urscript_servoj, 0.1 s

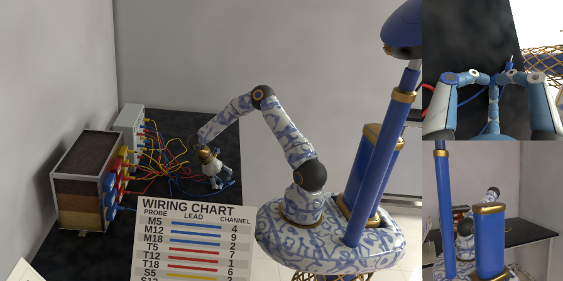R joints 71 56 39 101 -55 74 -123, 279 -326 5, -52 -2 -86, -43 87 24, 13, tips 0 -14 131, 13 7 130, -11 9 131. Torso joints 569. Base. Camera 595 962 990, -16 -85 -50, -99 15 7
servoj([1.2455, 0.9820, 0.6827, 1.7563, -0.9550, 1.2847, -2.1422])
rq_move(232)
set_thumb([0.000, -0.014, 0.131])
set_index([0.013, 0.007, 0.130])
set_middle([-0.011, 0.009, 0.131])
set_torso([0.569])
set_base([0.000, 0.000, 0.0000])

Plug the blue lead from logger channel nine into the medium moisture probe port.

servoj([1.2643, 0.9496, 0.7107, 1.7740, -0.9450, 1.3078, -2.1342])
rq_move(239)
set_index([0.011, 0.006, 0.131])
set_middle([-0.011, 0.006, 0.129])
set_base([0.000, 0.000, -0.0001])
